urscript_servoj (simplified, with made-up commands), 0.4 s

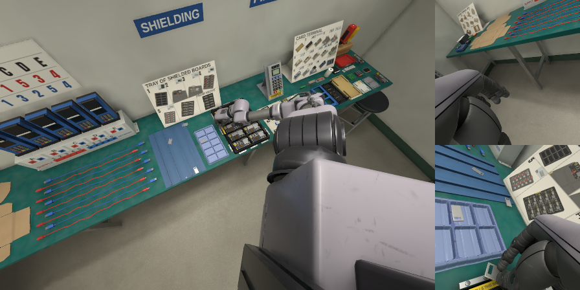R joints -36 50 89 43 -17 11, 283 -569 49, 0 1 -100, 100 -9 0, 0, tips 14 38 124, 21 53 125, 5 45 64, -12 42 57, -27 39 53. L joints -43 43 134 9 -52 37, 299 359 194, 0 0 -100, -100 0 0, 96, tips 15 12 123, 26 -105 124, 5 -106 125, -16 -106 122, -40 -102 103. Torso joints 614. Base. Head -76 66. Camera 174 -58 900, 10 -40 -91, -97 -24 0
right: servoj([-0.6221, 0.8743, 1.5545, 0.7473, -0.2958, 0.1921])
right: rq_move(255)
right: set_thumb([0.014, 0.038, 0.124])
right: set_index([0.021, 0.053, 0.125])
right: set_middle([0.005, 0.045, 0.064])
right: set_ring([-0.012, 0.042, 0.057])
right: set_little([-0.027, 0.039, 0.053])
left: servoj([-0.7469, 0.7442, 2.3452, 0.1526, -0.9118, 0.6435])
left: rq_move(0)
left: set_thumb([0.015, 0.012, 0.123])
left: set_index([0.026, -0.105, 0.124])
left: set_middle([0.005, -0.106, 0.125])
left: set_ring([-0.016, -0.106, 0.122])
left: set_little([-0.040, -0.102, 0.103])
set_torso([0.614])
set_base([0.000, 0.000, 0.0000])
set_head([-1.3261, 1.1485])

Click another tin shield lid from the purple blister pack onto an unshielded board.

right: servoj([-0.6177, 0.8375, 1.5149, 0.4658, -0.3027, 0.5477])
right: set_thumb([0.015, 0.046, 0.122])
right: set_index([0.020, 0.046, 0.122])
right: set_ring([-0.011, 0.041, 0.058])
right: set_little([-0.027, 0.038, 0.053])
left: servoj([-0.7473, 0.7452, 2.3452, 0.1524, -0.9115, 0.6444])
set_head([-1.3250, 1.1484])
